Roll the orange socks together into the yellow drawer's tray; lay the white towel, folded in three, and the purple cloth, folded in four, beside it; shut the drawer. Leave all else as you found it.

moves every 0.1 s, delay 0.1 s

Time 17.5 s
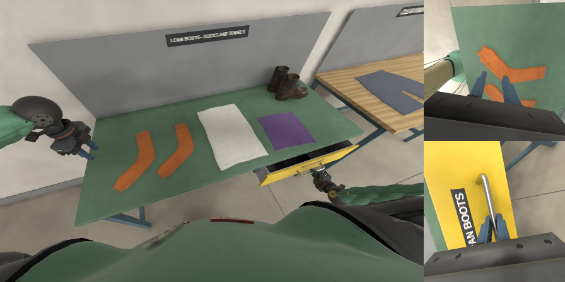C554 R656716341502550587516586451012e686571263 L378625323500600500495500600034e298563225 E492554

R520499446
R521499445
R521499446
R521499445
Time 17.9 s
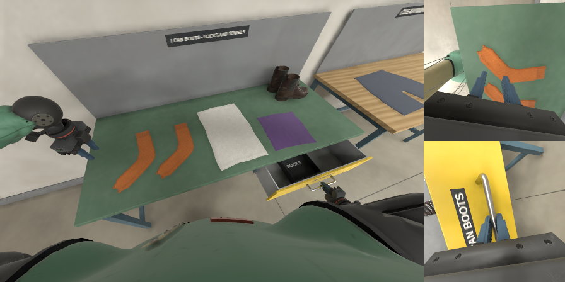C554 R663716319501550587516585451012e687566261 L378625323500600500495500600034e298564225 E492554

R522499445
R522499446
R522499446
R522499447
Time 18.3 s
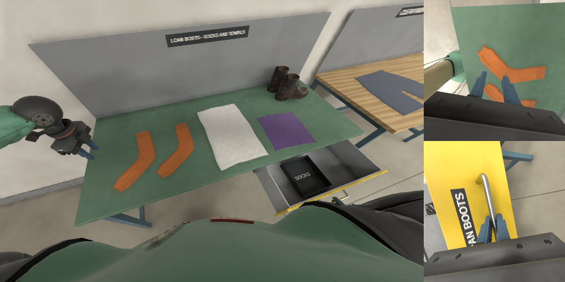C554 R671716297501550587516586451012e688565260 L378625323500600500495500600034e298564226 E492554

R522499449
R520499456
R516499467
R512499482
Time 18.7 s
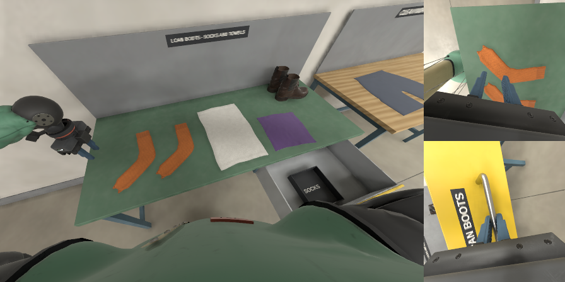C554 R677716277501550587516585451012e688567258 L378625323500600500495500600034e299564226 E492554

R508499494
hold
hold
R505499500500501499522
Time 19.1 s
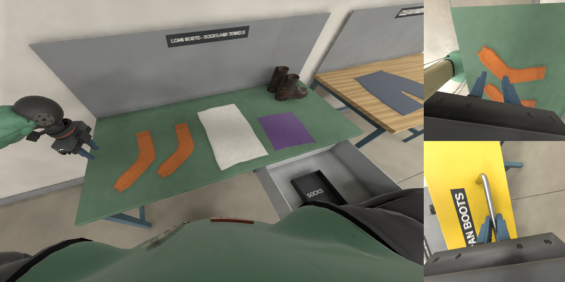C554 R679716272501550587516585450012e688568257 L378625324500600500495500600034e299564226 E492554

hold
hold
hold
hold
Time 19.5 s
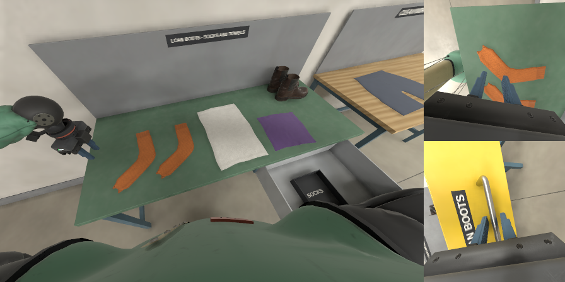C554 R680716272502550587517585450034e688568257 L378625324500600500495500600034e299564226 E492554

hold
hold
hold
R500497497
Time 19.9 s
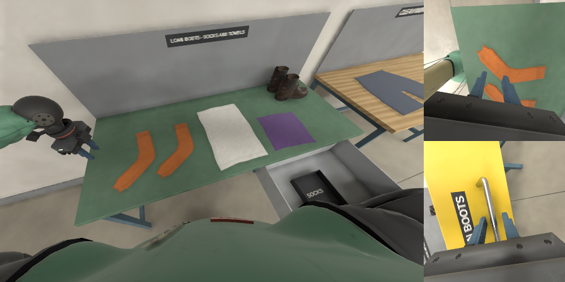C554 R680717272502550586517585450034e687568257 L378625324500600500495500600034e298564226 E492554

R500489483
R499479471
R495467476
R491458491
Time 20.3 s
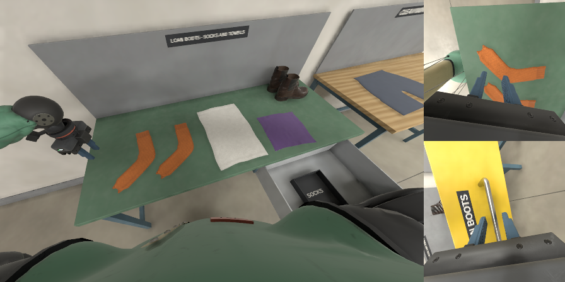C554 R680713266502550586517585450034e688566257 L378625324500600500495500600034e298564226 E492554

R488450509
R485446521
R479449527501499501500e496448512
R473454530501498503500 L501500499500501500500
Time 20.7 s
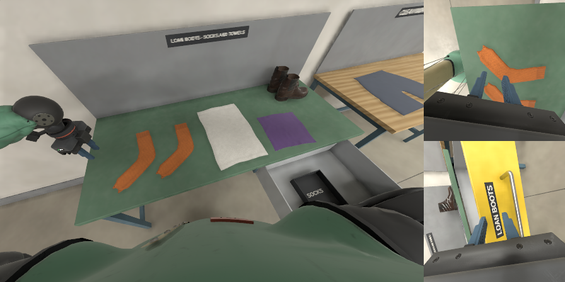C554 R675694268503551586517585450034e688549263 L378625324500600500495500600034e298564226 E492554

R464463532502498505500 L512506500500505500500
R457471534503497507500 L524512502500509500500
R450481536503496508500 L530517503500511500500
R445486539503496509500 L530517503500511500500
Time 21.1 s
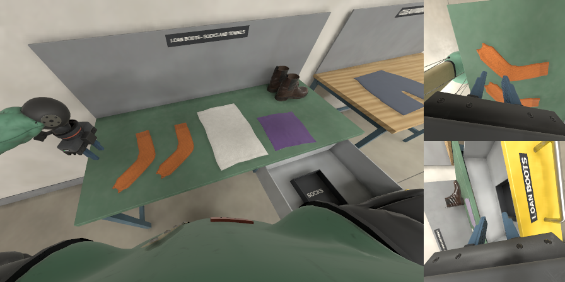C554 R662678281498549587512587452034e686532266 L383627324500600500502500600034e299570231 E492554

R443489538503496510500 L529516503500511500500
R442489538503496510500 L530516503501512500500
R441488539503496510500 L531517502501512500500
R441488539503496510500 L531517502500512500500
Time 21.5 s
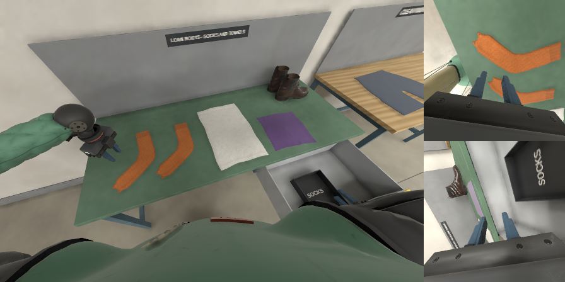C554 R639673297487544589503590456034e685531265 L396635326500600500518500598034e303586241 E492554

R442488538503496510500 L529516503500512500500
R443489537503495510500 L529516504500511500500
R442489537503495510500 L529516503500511500500
R443489538503496510500 L530517503500512500500
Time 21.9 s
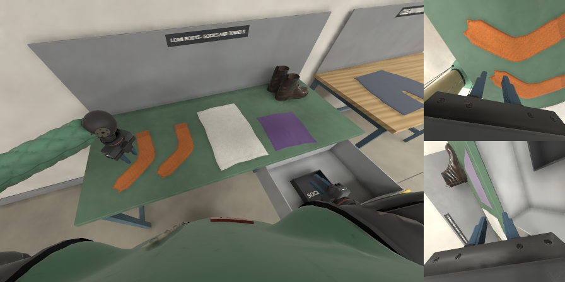C554 R615668314476538589492591459034e687537264 L409642327500600500535500594034e309600252 E492554

R442488538503496510500 L530517503501512500500
R442488538503496510500 L530516503501511499500
R442488537503496510500 L528516502500511499500
R442489537502496509500 L526517502500510500500
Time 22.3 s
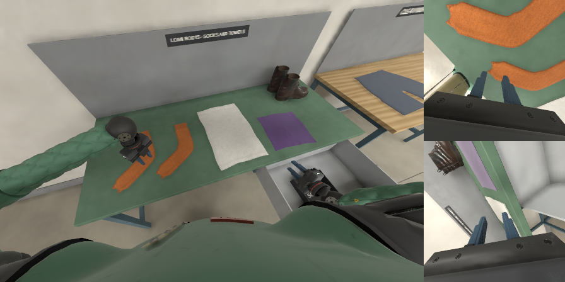C554 R591664331466530589482591463034e687551263 L421650329500600500550500586034e316612262 E492554

R442490537501496507500 L521518502500508500500
R442492536499496506500 L516520501500506500500
R441493536498496505500 L509521500500504500500
R442494534497497503500 L505521499501503499500
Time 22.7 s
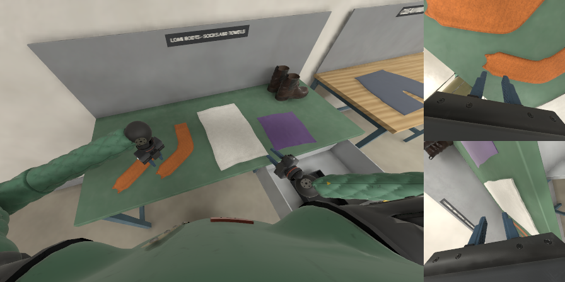C554 R567660347458525588474589463034e686572265 L431658330500600499560501580034e323620268 E492554

R442495534495497501500 L501522499
R441497533493496499500e476555531 L500521499
R443498532491496497500e471548540 L499512499
R443500531490496496500 L499504499
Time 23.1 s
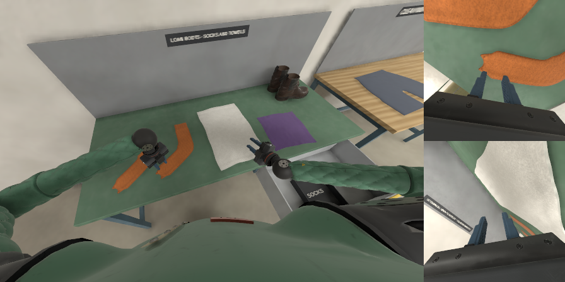C554 R543659362454529584474585455034e678597274 L432667330500600500563500578034e324623266 E492554

R444501528489496494500
R445501527488496493500
R447502526487496491500e456533553
R446504524486496490500e450530555
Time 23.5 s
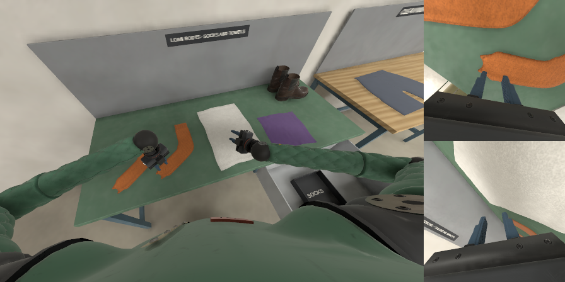C554 R520660374452545575483579441034e664612294 L432668330500600500563500578034e324623265 E492554

R445506523484496488500e444520564
R445505524483495486500
R445507523481495484500
R445507523480495483500 L500499499
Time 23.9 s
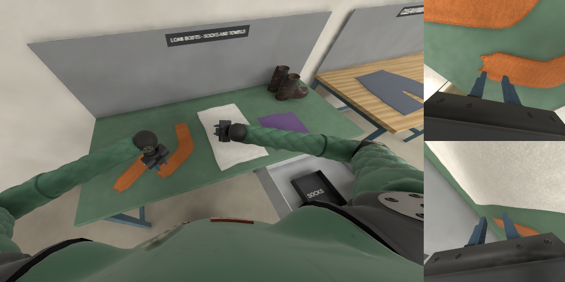C554 R498662385457568560499566425034e642621319 L432668329500600500563500578034e324623265 E492554

R444506522480495483500
R445505522480495483500
R446505521480495483500
R445504522480495482500
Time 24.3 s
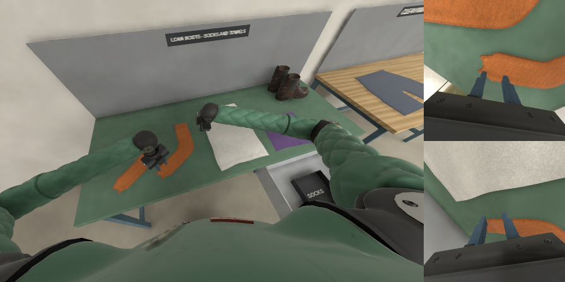C555 R475666395473590535518540410034e613620344 L433668329500600500563500578034e325623264 E492554

R448504521480495483500
R448503522481495484500
R463501515486497488500
R484499506
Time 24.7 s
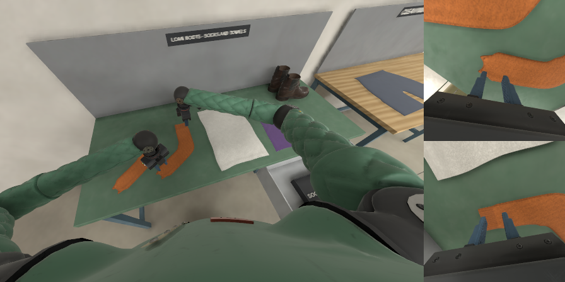C555 R453668405495600505531506405034e576614361 L433668329501600500563500578034e325623264 E492554

hold
hold
hold
hold
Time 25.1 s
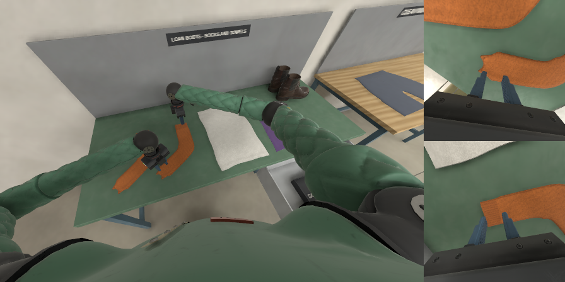C555 R449668406500600500532500405034e568612362 L434668328500600500563499578034e326623265 E492554

hold
R500500500 L501499501
L502499501
R502499500
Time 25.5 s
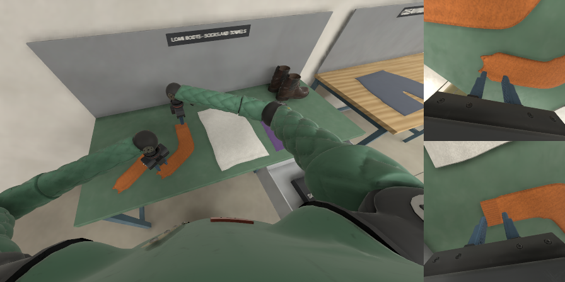C555 R449669407500600500532500405034e568613362 L433668329501600500563499578034e326623264 E492554

hold
hold
R498511495 L497511497
R496522493 L494523495
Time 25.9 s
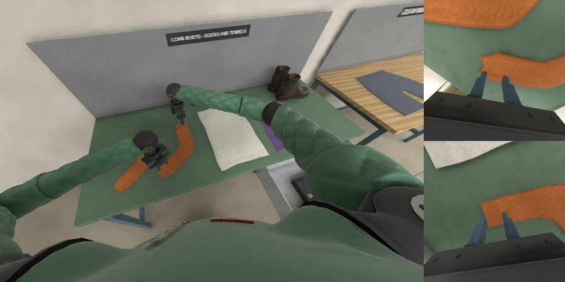C555 R449669407500600500532500405034e568613362 L434668329501600500563499578034e326623265 E492554

R496527492 L494526494
R498522496 L496522496
R500518498 L499518498
R501514499e493504498 L501515499
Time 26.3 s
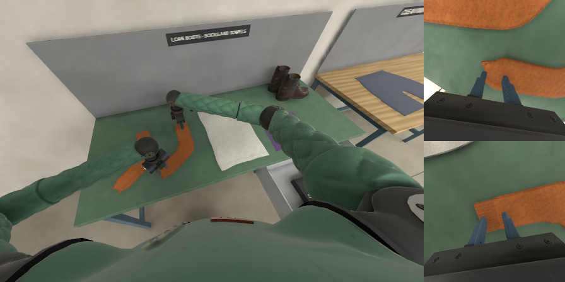C555 R447679405500600500532500405034e566617360 L431678327501600500563500578034e325624260 E492554

R501509499 L502509499
hold
hold
hold
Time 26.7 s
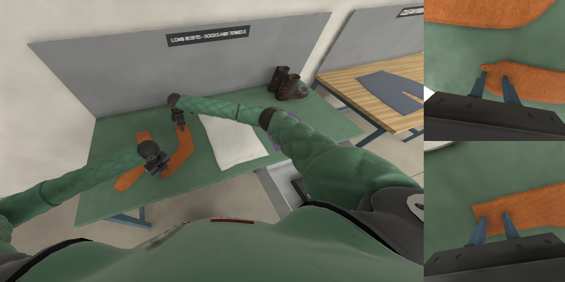C554 R447682405500600500532500405034e565618361 L431682328500600501562499578034e325625260 E492554

R503503494500500500490 L504501503499500500490
R504502490500500500490 L507500507499500501490
R504502491500500500490 L506500506500500501490
R503502496500500500490 L503500501500500500490
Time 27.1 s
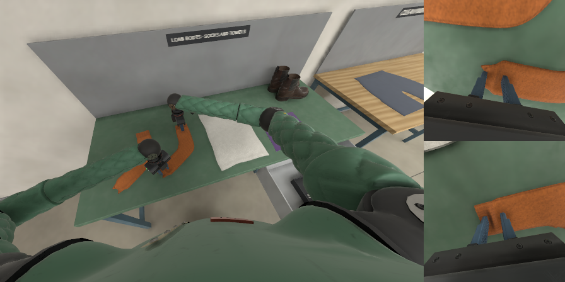C555 R447682404500600500532500405024e566618360 L432682329500600500562500578024e327626262 E492554

R502502497499500500490 L501500499500500500490
R501500497499500500493 L499498498500500500493
R496487497500499500493 L496485497500499500493
R490472496 L492471497
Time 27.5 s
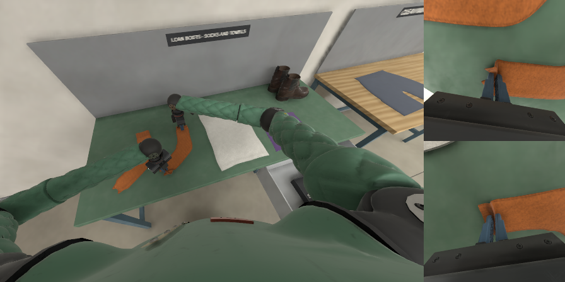C555 R448682403500600500532500405006e567619360 L432682330501600500563499578005e327626262 E492554

R485462495 L488463496500499501495
R482464494500499500500 L485465495
R473472493 L479473493499499500500
R464482491500498500500 L473482491499498500500
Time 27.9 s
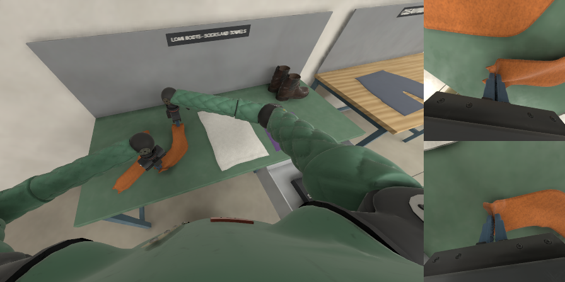C555 R442670401500600500533500406005e563614362 L428669328500600501561500579002e322620260 E492554

R456491490500498500500 L466490490500498500500
R452495489500497500500e449494500 L463495490500498500500
R453498489e449494498 L463499490500498500500
R454500489500498500500 L465502490500497500500
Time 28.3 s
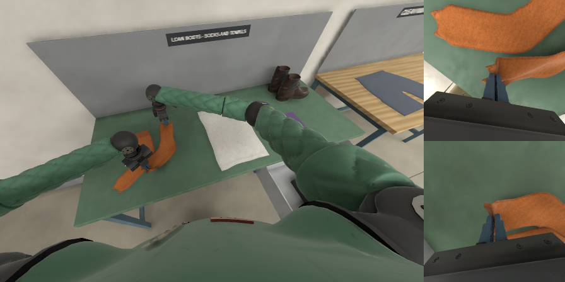C555 R425665398500600500536500407005e547612363 L414665325500600500559500580002e314607250 E492554

R460505490500498500500 L468506490
R464510491501498501500 L471509491500498501500
R469514493501498501500 L475513493500498501500
R470516493 L477516493
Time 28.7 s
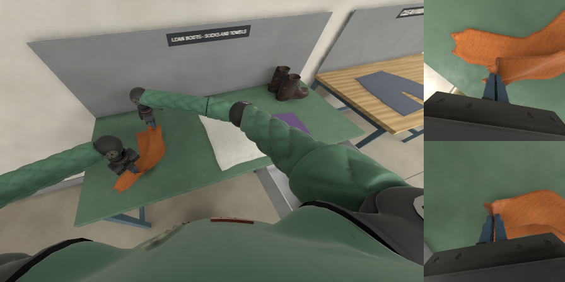C555 R407668394500600499539499408005e530611361 L401668321500600500557500582002e308595239 E492554

R471516493500498500500 L478517493500499500500
R471517492 L477517493500498500500
R472516492501499501500 L478516493500498500500
R473516493501499501500 L479515493
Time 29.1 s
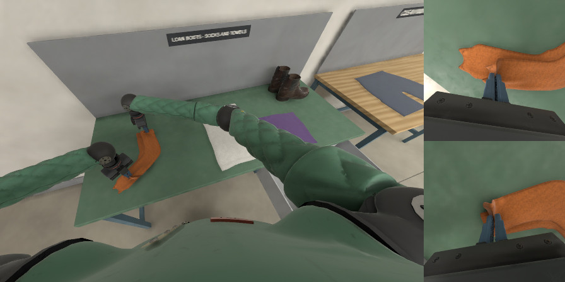C555 R394675392500600499541499409005e516613357 L391675319500600500555500583002e306589232 E492554

R484508496 L488509495
R495502497500499500500 L496502498
hold
hold
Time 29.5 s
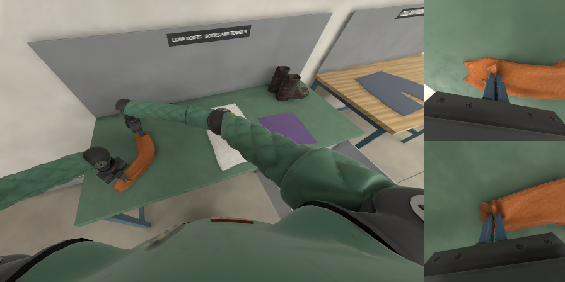C555 R387680390500600500542500409005e509614353 L385680318500600500554500584002e305585229 E492554

hold
hold
L501499498500499500500
R501497498
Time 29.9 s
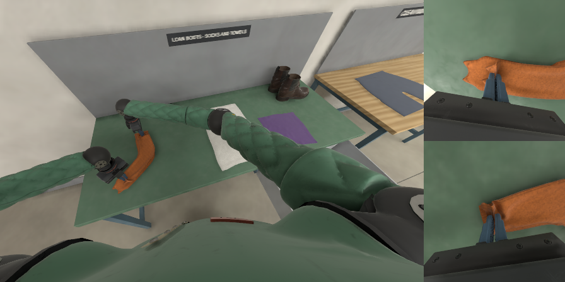C555 R387680390500600500542500409005e508614353 L385680318500600500554500584002e305585229 E492554

hold
L502498499
hold
hold
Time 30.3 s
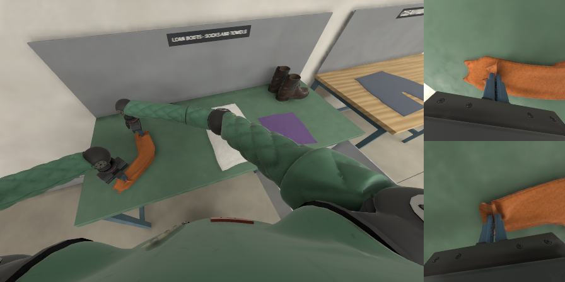C555 R387680390500600500542500409005e509614353 L385680317500600500554500584002e305585229 E492554

hold
R502498499500500500535 L501498499500500500532
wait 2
L501499499
hold
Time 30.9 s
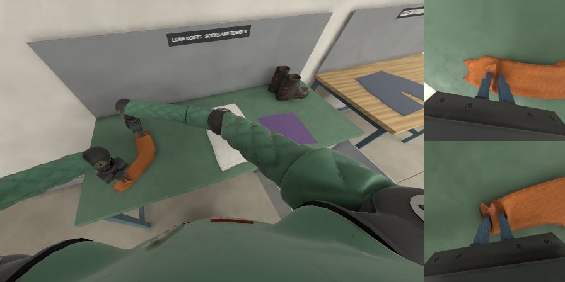C555 R387680390500600500542499409031e509614353 L385679317500600500554500584028e305585229 E492554

hold
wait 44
R500498501 L500498498
R499497503 L498497495
R498494505 L497491493
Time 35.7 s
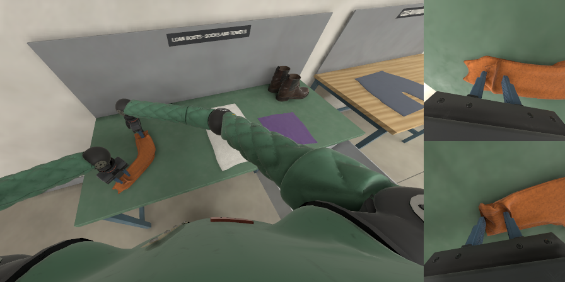C555 R387680390500600500542499409040e509613353 L385679317500600500554500584034e305585229 E492554

R498489505e488490499 L498483493
R502482505 L496479488501500500500
R508474507 L492482478503501499500
R520473510 L493489477
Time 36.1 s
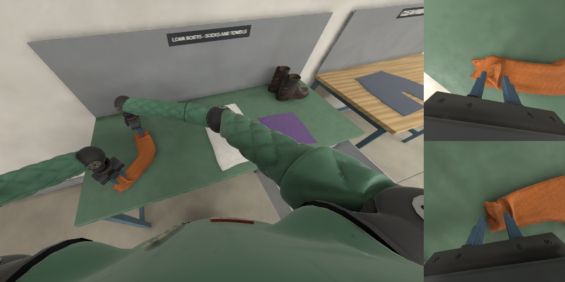C555 R387676393500600500542500409040e508610355 L383674314500600500554500584034e303578226 E492554

R534477515 L497494487
R544483519
R548485522e536494514
R547484521500501500500
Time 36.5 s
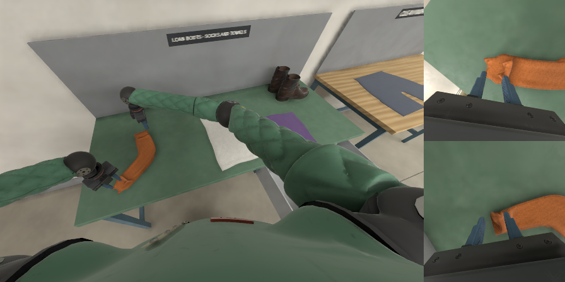C554 R398667399500600500542500409040e520608361 L381671309501600502554497584034e302569221 E492554

R546483519
R546484518
R547483519
R546484519
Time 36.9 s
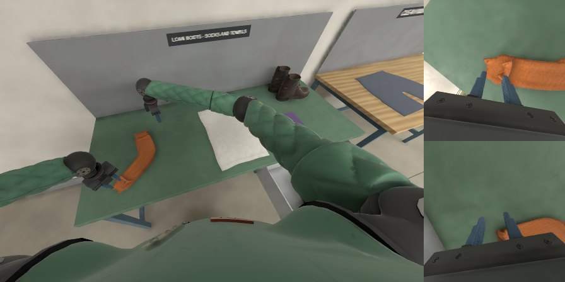C555 R418661407500600500541500409040e538606365 L381672308501600502554497584034e302569221 E492554

R548484521
R537488515
R520493507 L500499499
hold
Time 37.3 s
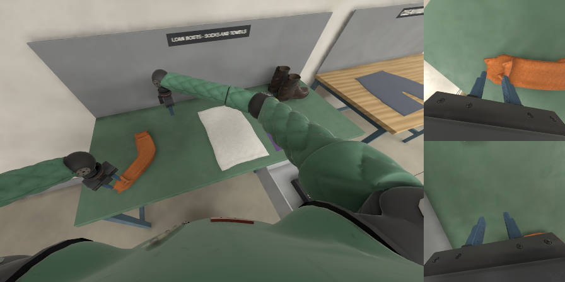C555 R435655415500600500541500409040e553604367 L380672308501600502554497584034e301569221 E492554

hold
R500498499
L500505498501500499500
L498516497
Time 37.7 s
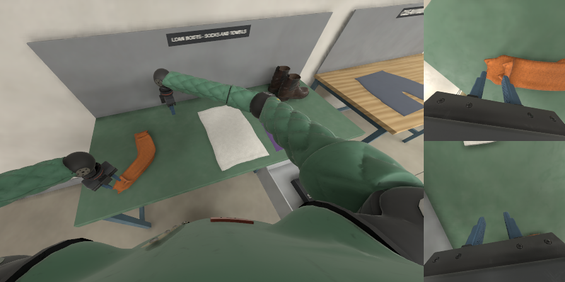C555 R436655415500600500542500409040e554604367 L380672308502600502554497584034e301569220 E492554

L497523496
L500522499501500500500
L501516500
L501507500
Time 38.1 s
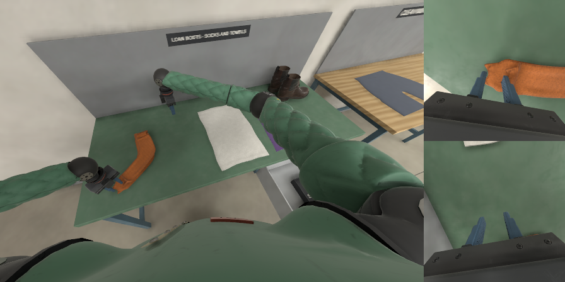C555 R436655415500600500542500409040e554604367 L379680308503600503554496584034e301572221 E492554

hold
hold
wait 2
L501500499500500500490
L501500499500500500490
